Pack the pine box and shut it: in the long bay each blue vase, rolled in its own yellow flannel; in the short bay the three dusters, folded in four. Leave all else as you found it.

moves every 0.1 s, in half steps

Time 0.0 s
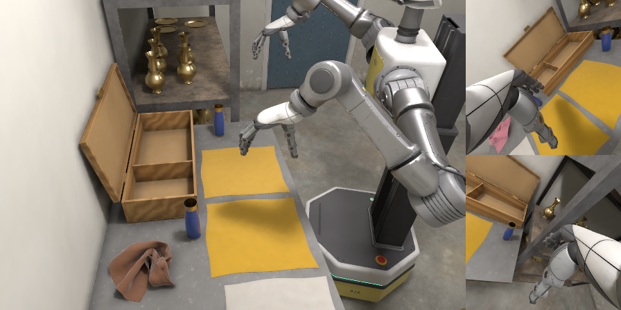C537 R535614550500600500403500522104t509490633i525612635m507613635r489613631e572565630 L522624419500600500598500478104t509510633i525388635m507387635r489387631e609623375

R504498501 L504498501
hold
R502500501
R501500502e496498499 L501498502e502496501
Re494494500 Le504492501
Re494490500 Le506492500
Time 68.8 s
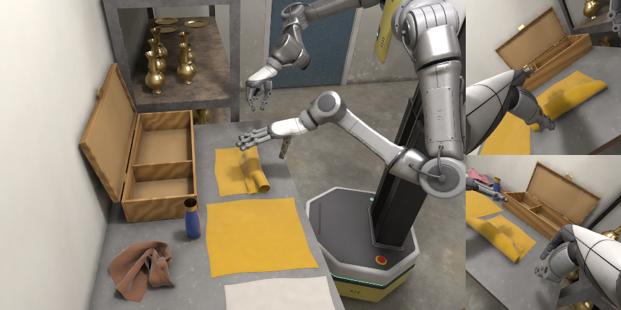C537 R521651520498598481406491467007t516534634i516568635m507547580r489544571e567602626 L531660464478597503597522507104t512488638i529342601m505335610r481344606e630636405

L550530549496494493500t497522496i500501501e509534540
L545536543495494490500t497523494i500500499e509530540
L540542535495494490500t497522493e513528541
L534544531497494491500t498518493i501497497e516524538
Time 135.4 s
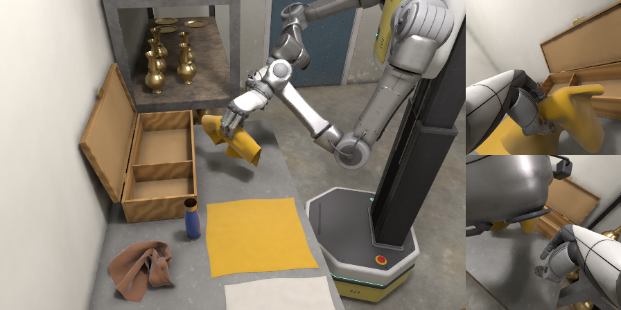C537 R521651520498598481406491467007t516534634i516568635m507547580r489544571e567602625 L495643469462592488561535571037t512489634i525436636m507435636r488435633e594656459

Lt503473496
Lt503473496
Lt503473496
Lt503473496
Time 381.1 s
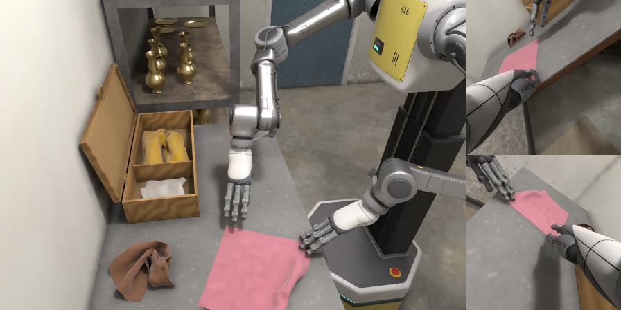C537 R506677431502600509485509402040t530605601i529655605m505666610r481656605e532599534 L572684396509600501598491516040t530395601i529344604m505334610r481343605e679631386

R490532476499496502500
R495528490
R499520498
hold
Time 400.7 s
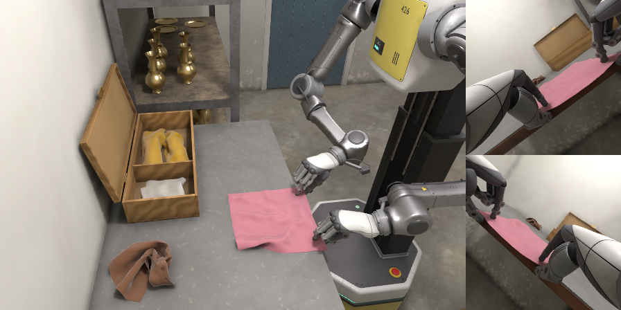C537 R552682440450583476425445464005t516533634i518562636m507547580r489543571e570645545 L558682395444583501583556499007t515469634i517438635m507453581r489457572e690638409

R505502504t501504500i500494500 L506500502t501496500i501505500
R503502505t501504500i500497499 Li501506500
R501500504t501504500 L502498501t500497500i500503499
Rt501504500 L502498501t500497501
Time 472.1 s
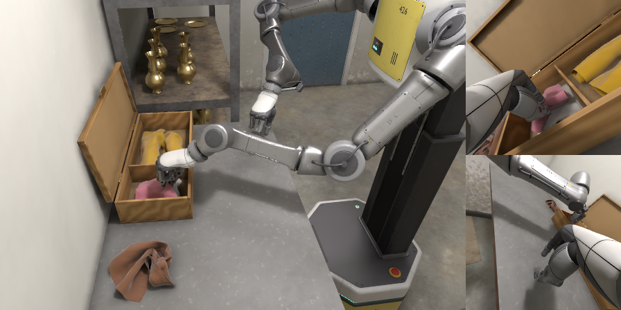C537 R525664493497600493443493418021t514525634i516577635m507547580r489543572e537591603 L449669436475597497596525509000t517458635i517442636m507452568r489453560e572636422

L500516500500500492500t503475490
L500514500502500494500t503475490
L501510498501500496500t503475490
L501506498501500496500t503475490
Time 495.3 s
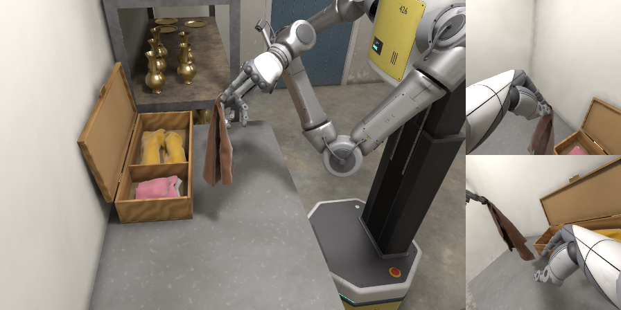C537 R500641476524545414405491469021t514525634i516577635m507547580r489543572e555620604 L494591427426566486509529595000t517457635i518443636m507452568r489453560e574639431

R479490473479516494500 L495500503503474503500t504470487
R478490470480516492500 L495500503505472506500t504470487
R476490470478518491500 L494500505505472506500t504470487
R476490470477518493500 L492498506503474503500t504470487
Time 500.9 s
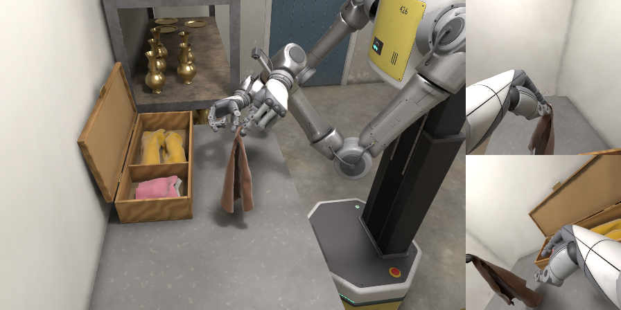C537 R492638466507526404401493491021t514525634i516577635m507547580r489543572e570643583 L506609417434567465477526594000t517457635i518443636m507452568r489453560e586647438

R512504510509496505500e487486521 L517520459499510498500t503470487
R512502508510496503500e486484519 L516522461497510497500t504470487
R512502508510496503500e486484519 L514522462497510497500t504470487
R512504508511496503500 L513522464499512498500t504470487
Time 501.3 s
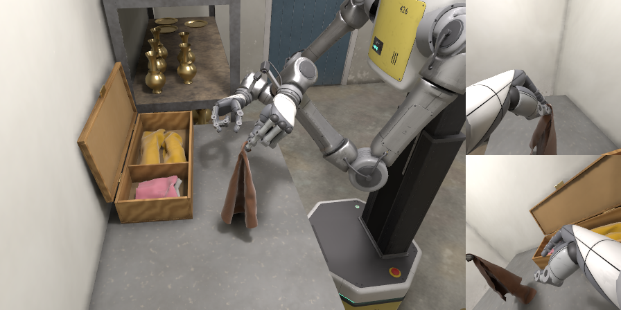C537 R494640468508533406401491488021t514525634i516577635m507547580r489543572e568641587 L509614409433568469485528595000t517457635i518443636m507452568r489453560e595651430

R512504508513498504500 L513522464499514498500t504470487
R513502506513498506500 L515522465499514498500t504470487
R513504506511498505500 L514522462498514499500t504470487e546508458
R512504508511500503500 L511522464498514499500t504470487
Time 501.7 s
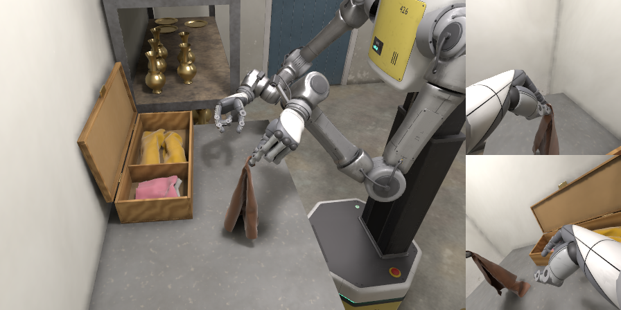C537 R496641469508541409402489486021t514525634i516577635m507547580r489543572e567639590 L511619402432569475494529596000t517457635i518443636m507452568r489453560e605654423

R513504506513500504500 L511522464499516498500t504470487
R513504506513498506500 L511524464497516497500t504470487
R513504506511498505500 L510524466497514497500t504470487
R511504505511498503500 L510524467499516498500t504470487
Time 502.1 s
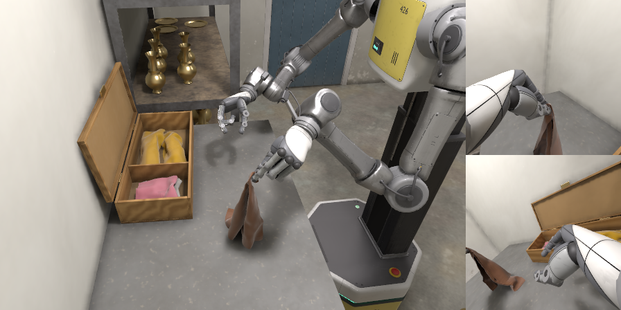C537 R499643471507550414402487485021t514525634i516577635m507547580r489543572e566637592 L513625394431570482507530595000t517457635i518443636m507452568r489453560e615655415

R511504505513500504500 L510524466498516499500t504470487e551496455
R511506505513500506500 L510526466498518499500t504470487
R513506506511498505500 L510526466499520498500t504470487
R513506506511498503500 L510526467501522498500t504470487
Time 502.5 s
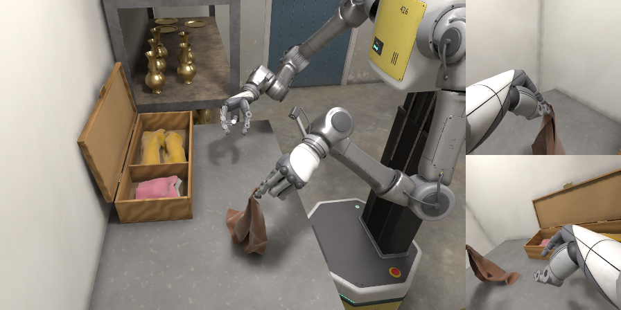C537 R501645472505558418403485483021t514525634i516577635m507547580r489543572e565636594 L514631386430571491520531593000t517457635i518443636m507452568r489453560e627653405

R511506505513500504500 L509528469500522500500t504470487
R511506503513500504500 L509528469500522500500t504470487
R511506503511498505500 L509526469499522498500t504470487
R510506503511498505500 L507524471499520498500t504470487e541476456
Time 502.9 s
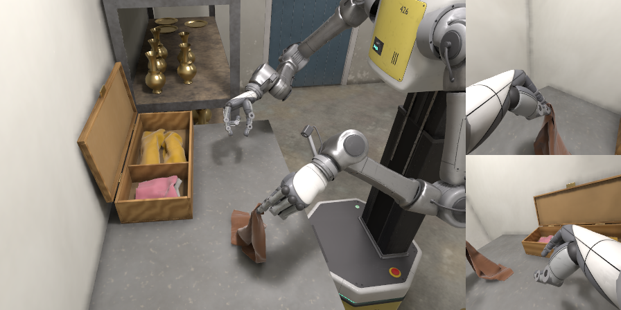C537 R503647473504565424403483481021t514525634i516577635m507547580r489543572e564635595 L516637380431572503536531588000t517457635i518443636m507452568r489453560e638650397

R508504502510498503500 L505522476498516499500t504470487e534478464
R506502502506500502500 L505516485500510500500t504470487
R505502504504500501500 L504508493500506500500t504470487
Lt504470487
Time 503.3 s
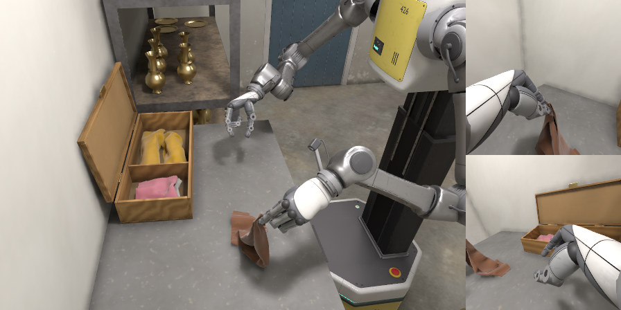C537 R504648473503569428404483480021t514525634i516577635m507547580r489543572e563634595 L516641376432573508543531585000t517457635i518443636m507452568r489453560e644646391

Lt504470487
Lt504470487
Lt504470487
Lt504470487
Lt504470487
L501498502t504470487
R501498502 L501498504t504470487
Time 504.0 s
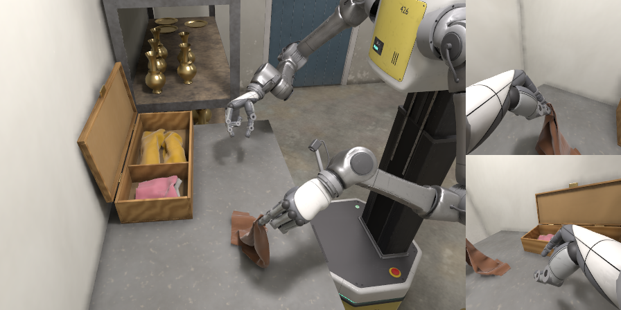C537 R504648474503569428404483479021t514525634i516577635m507547580r489543572e563634595 L517642376432573508544531584000t517457635i518443636m507452568r489453560e644646391

Lt504470487
Lt504470487
Lt504470487
Lt504470487
Rt501503500i500504501m499500502 Lt504470487
Rt503519499i500525498m499500518r500499509 Lt504470487
Rt509547491i506556487m497534551r498512539 Lt504470487
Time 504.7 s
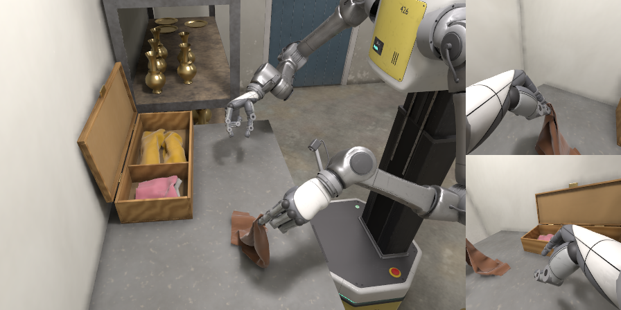C537 R504648474503569428404483479019t515530634i516583636m506547584r489543573e563634595 L516642377432573508544531584000t517457635i518443636m507452568r489453560e644646391

Rt513567475i507564477m496591546r494560557 Lt504470487
Rt513561468i511551473m499613512r492606529 Lt504470487
Rt509540471i508524482m501583484r494596499 Lt504470487
Rt504516486i506509490 Lt504470487
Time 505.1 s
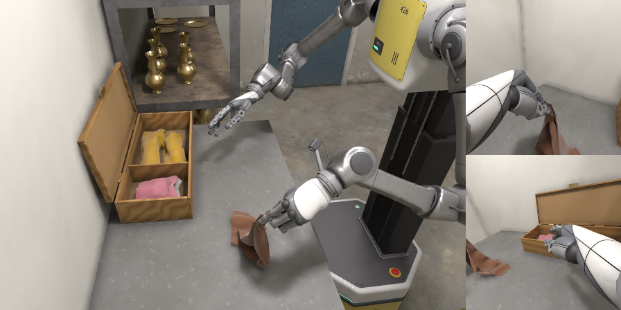C537 R504648474503569428404483479037t529599606i526650610m504654621r482637622e563634595 L516642377432573508544531584000t517457635i518443636m507452568r489453560e644646391

Ri503504495m501511490r500515489 Lt504470487
Rt500501499m500506494r500508493 Lt504470487
R504498501502500501500i500502498r500506494 L500498500500502500500t504470487
R508498500504498501500 L498498499t504470487
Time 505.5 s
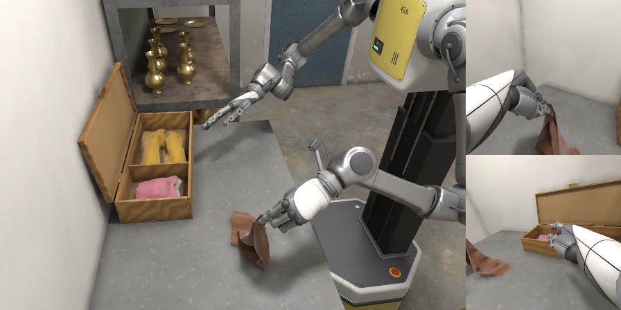C537 R504648474503570428404483479039t530605601i529654605m505665611r481655607e563634595 L516642377432573509544531584000t517457635i518443636m507452568r489453560e644646391

R516498496508496502500 L495500496500506500500t504470487
R525500495512492502500 L492504493500508500500t504470487
R532500491516490503500 L489506488500510500500t504470487
R535500488520488504500e466472496 L485506487499512502500t504470487
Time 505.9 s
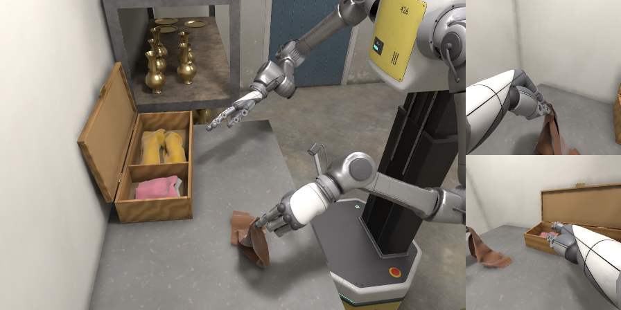C537 R509648472505575434405483473039t530605601i529655605m505666610r481656605e560631595 L514643375433573512548531582000t517457635i518443636m507452568r489453560e644644388

R538502486522488503500e461470490 L485508487499514502500t504470487
R538502486522488503500e462470486 L486508485500514500500t504470487
R536502484522488504500 L486508485500514500500t504470487
R534502483522488504500 L485508487500514500500t504470487
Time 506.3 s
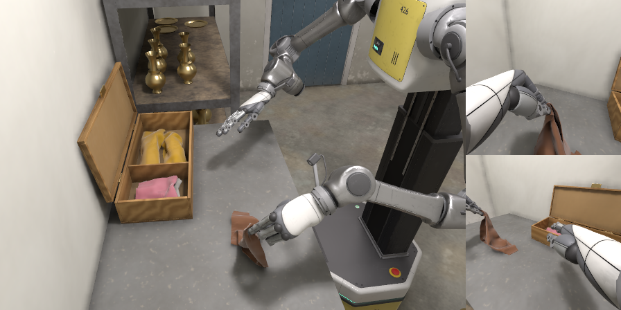C537 R516650470508585448408485463039t530605601i529655605m505666610r481656605e553626592 L510645372434573519557531576000t517457635i518443636m507452568r489453560e644640382

R534504483522486503500 L485510487500514500500t504470487
R532504483522486503500 L485510487500514500500t504470487
R532504483520488504500 L485508487500514500500t504470487
R531506482520488504500 L485508487500514500500t504470487
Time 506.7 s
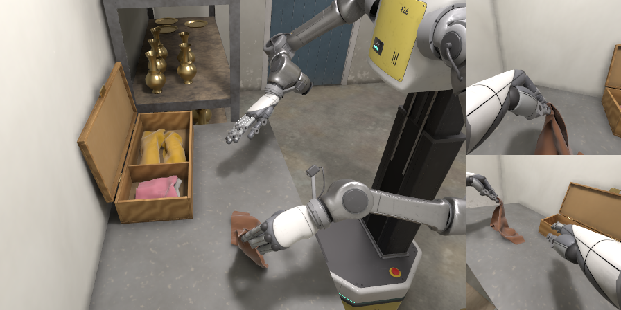C537 R523652466509592463413490453039t530605601i529655605m505666610r481656605e546621585 L507648369437573526564531570000t517456635i518443636m507452568r489453560e643634376

R529506481522488503500 L485508489500514500500t504470487
R529508481522488503500 L486510490500514500500t504470487
R527508481522488504500 L485510487499514502500t504470487
R527508479522488504500e471474450 L485510487499514502500t504470487
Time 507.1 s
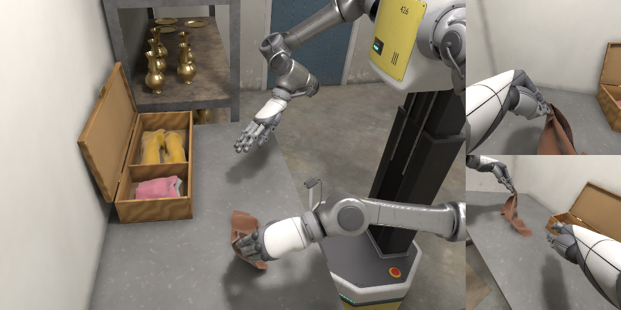C537 R528654463510597477417495445039t530605601i529655605m505666610r481656605e541618576 L504650367439573532571531564000t517456635i518443636m507452568r489453560e640628370

R525508478522488503500 L486510490500512500500t504470487
R523508478522488503500 L487510488500512500500t504470487
R523508478520488504500 L486510490500512500500t504470487
R523508480520488504500 L487512488500512500500t504470487
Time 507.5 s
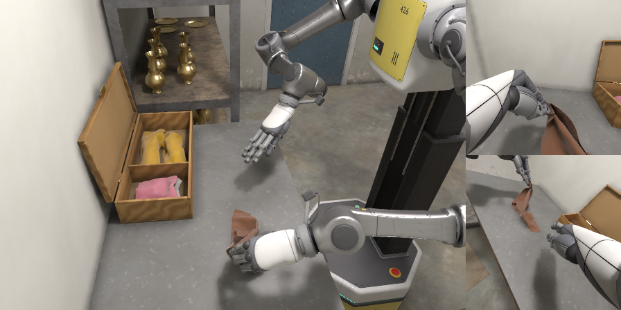C537 R534656458508600496423503437039t530605601i529655605m505666610r481656605e536613565 L500654364443573538577531556000t517456635i518443636m507452568r489453560e636622364

R521510479518488503500 L486512490500512500500t504470487
R519510479512488502500 L486512490500512500500t504470487
R520512477506488502500 L486512490500512500500t504471487
R516512476502490501500 L486510490498512499500t504471487
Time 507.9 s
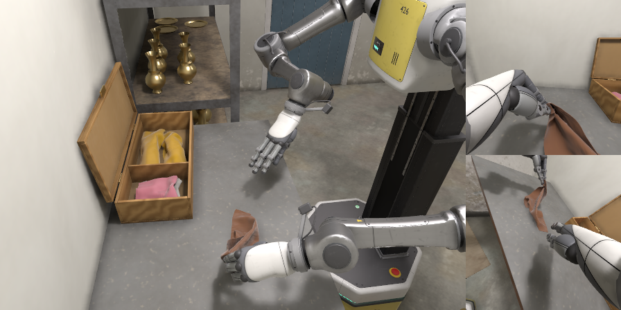C537 R538659453506600506428509431039t530605601i529655605m505666610r481656605e535611556 L497657361447572544582531549000t517456635i518443636m507452568r489453560e631613359

R515514471500490500500 L488512492498512499500t504471487
R514516469498490499500e500498471 L488512490500514500500t504471487
R513516464498488499500e501498469 L486514490500514500500t504471487
R510516461500488500500 L486512490500512500500t504471487
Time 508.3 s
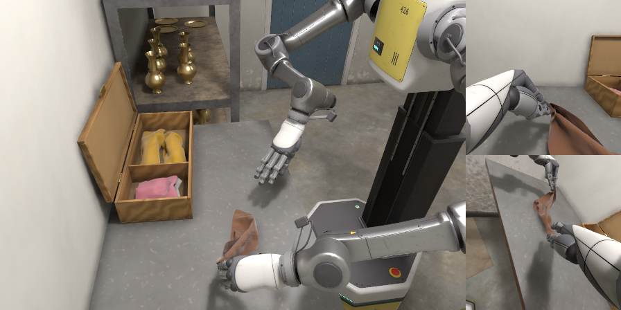C537 R540663446506600507434509425039t530605601i529655605m505666610r481656605e535611549 L493661359451572549586531540000t517456635i518443636m507452568r489453560e622602354

R508516461499490502500 L488514492500512500500t504471487
R508518461498490501500 L488514490498512499500t504471487
R507518462498490499500 L488512490498510499500t504471487
R505514464498492499500 L490510491500510500500t504471487
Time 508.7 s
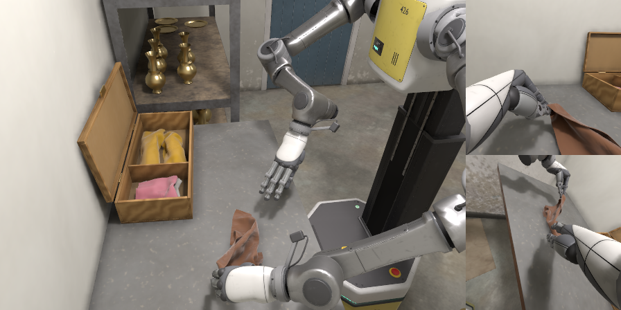C537 R542667438505600507440509421039t530605601i529655605m505666610r481656605e537612542 L491664356455572552589532533000t517456635i518443636m507452568r489453560e611595353

R504510472498494501500 L495506496501508498500t504471487
R503506484499496502500 L496502499498506499500t504471487
R504502493 Lt504471487
Lt504471487
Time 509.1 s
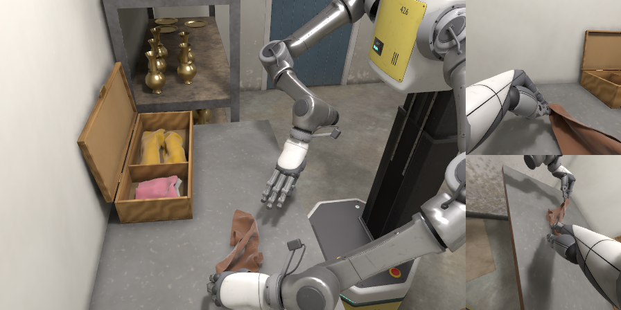C537 R542669432505600508443509418039t530605601i529655605m505666610r481656605e538612537 L489666355458573554591531528000t517456635i518443636m507452568r489453560e606594354

R501498502498500499500 Lt504471487
Lt504471487
Lt504471487
L501498502t504471487
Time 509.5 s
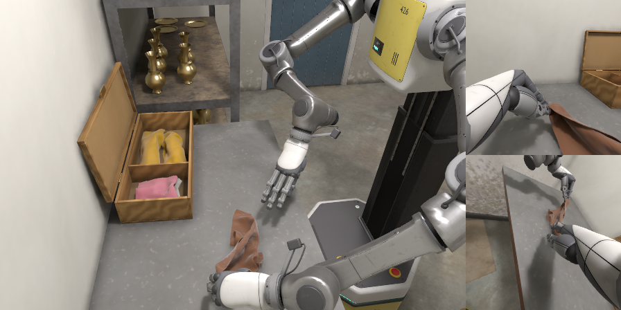C537 R542669432505600507443509418039t530605601i529655605m505666610r481656605e538612538 L489666355458573554591531528000t517456635i518443636m507452568r489453560e606594354

R499500502500504500500 L501500502t504471487
R497500503500508500500 L501502504499500498500t504471487
R494500505500514500500 L496506507497502497500t504471487
R490500505500522500500e507506492 L494510506495504496500t504471487
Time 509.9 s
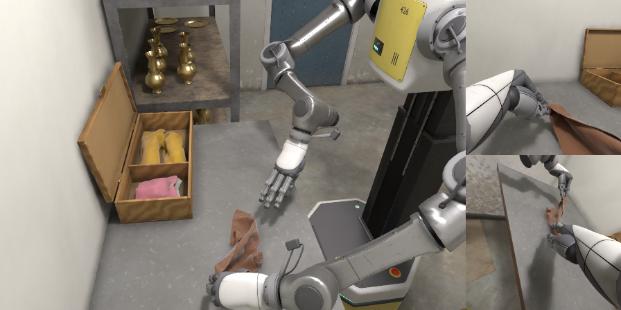C537 R541669432506600507438509422039t530605601i529655605m505666610r481656605e539613538 L489667355459574554591531528000t517456635i518443636m507452568r489453560e604594355

R488500505500526500500e508506488 L493512508493504496500t504471487
R490500505500526500500 L494512506493502496500t504471487
R490502505499524502500 L494512506493502496500t504471487
R490502505499524502500 L494512506493502496500t504471487
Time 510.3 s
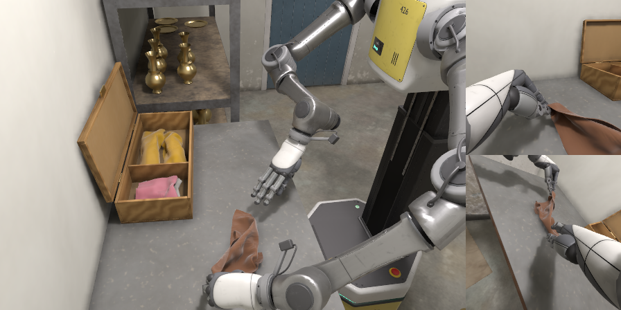C537 R538670433507600505425509435039t530605601i529655605m505666610r481656605e541616536 L487670356463577551593529524000t517456635i518443636m507452568r489453560e601595357

R493500504500518500500 L496506507495502496500t504471487
R497500503500510500500 L500504506t504471487
L501500502498500499500t504471487
Lt504471487
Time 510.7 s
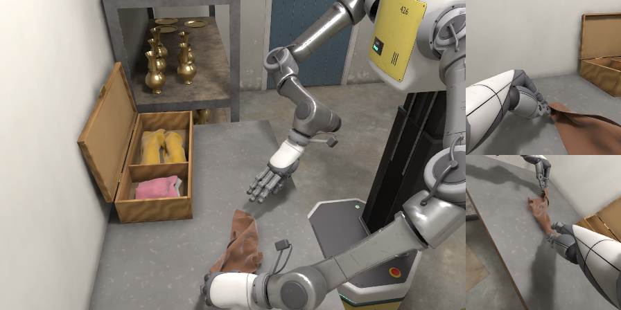C537 R537671433507600505419509442039t530605601i529655605m505666610r481656605e542617535 L486672357465579550593528523000t517456635i518443636m507452568r489453560e599595357

Lt504471487
Lt504471487
Lt504471487
Lt503471488i504520492
Lt505468486i500497501m500503512r500502503
R501498502500502500500 Lt508455479i500459502m499492546r500504529
Lt512443469i505424487m497443567r497474563
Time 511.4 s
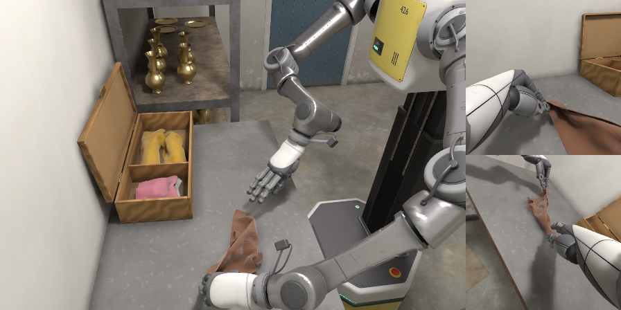C537 R537671433507600505419509442039t530605601i529655605m505666610r481656605e542617535 L486672356464579549593528523000t520442631i516429639m506456583r490457567e599595357

Lt510455471i510417468m498383532r493414558
Lt506475481i509440465m499396503r492391521
Lt502492493i508469475
Lt501496496i504491491m501487490
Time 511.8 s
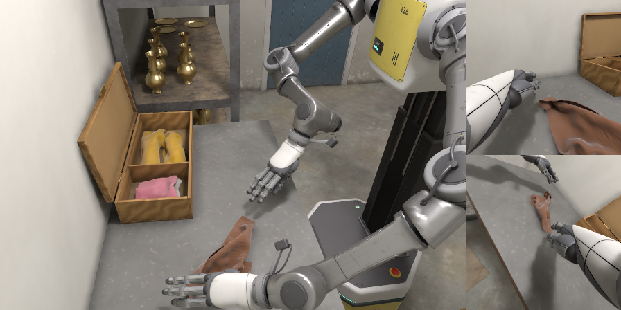C537 R537671433507600505418509443039t530605601i529655605m505666610r481656605e543617535 L486672356464579549593528523037t530399605i526348609m504344619r482356618e599595357

Li503497496m500492492r500490491
Li501498497m500493493r500493492
hold
hold
